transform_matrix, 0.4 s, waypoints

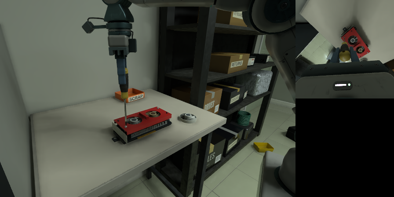R 574 243 224, -1 -1 -100, 64 -77 0, 31. Base. Camera 229 559 332, 58 -74 -35, -78 -62 0
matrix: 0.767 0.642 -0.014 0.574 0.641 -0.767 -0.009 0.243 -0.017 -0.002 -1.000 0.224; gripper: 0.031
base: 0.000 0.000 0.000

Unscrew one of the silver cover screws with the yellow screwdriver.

matrix: 0.885 0.466 -0.015 0.574 0.466 -0.885 -0.006 0.243 -0.016 -0.001 -1.000 0.224; gripper: 0.000
